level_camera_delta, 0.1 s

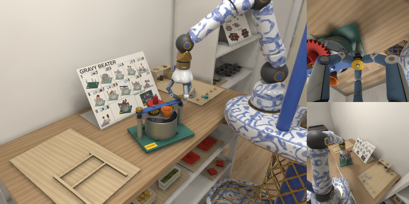R 123 491 942, -1 100 0, 96 1 -30, 26, tips 0 -21 133, 18 10 133, -19 11 133. Base. Camera 1526, 0 47 88, 100 0 0

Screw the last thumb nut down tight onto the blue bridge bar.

R501500499500555499484t500503497i494498496m506496496 B500500500
